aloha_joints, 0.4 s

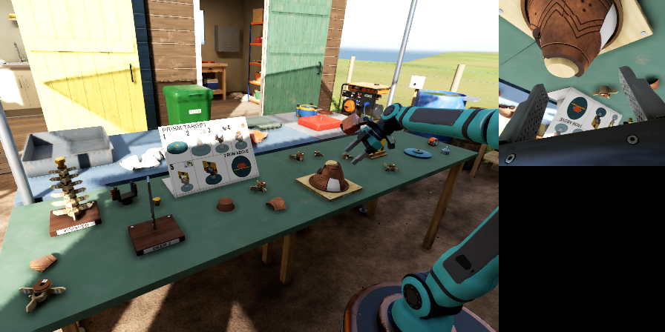R joints 35 -22 122 35 64 -97, 484 -156 175, 53 25 -81, -70 66 -26, 76. Base. Camera 52 922 599, 63 -66 -41, -71 -70 3
[0.611, -0.379, 2.129, 0.605, 1.123, -1.699, 0.69, 0.000, 0.000, 0.000]

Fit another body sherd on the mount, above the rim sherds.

[0.610, -0.379, 2.129, 0.606, 1.124, -1.698, 0.69, 0.009, 0.020, 0.000]
